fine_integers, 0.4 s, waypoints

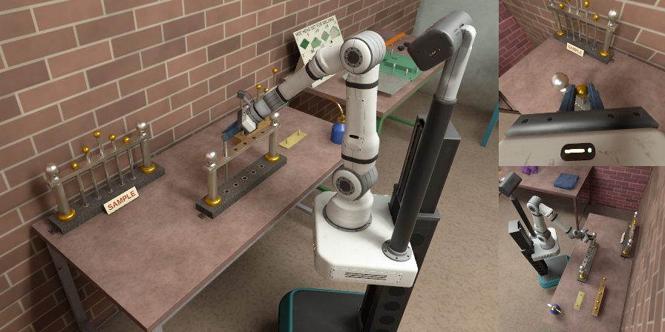R 498 -183 1079, 76 7 -64, 10 -100 0, 23. Base. Camera 307 1081 1864, 7 -81 -58, -100 -9 1
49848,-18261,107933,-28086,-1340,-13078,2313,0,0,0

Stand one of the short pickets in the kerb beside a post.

49821,-18289,103812,-28096,-1338,-13055,43,17,-1,0
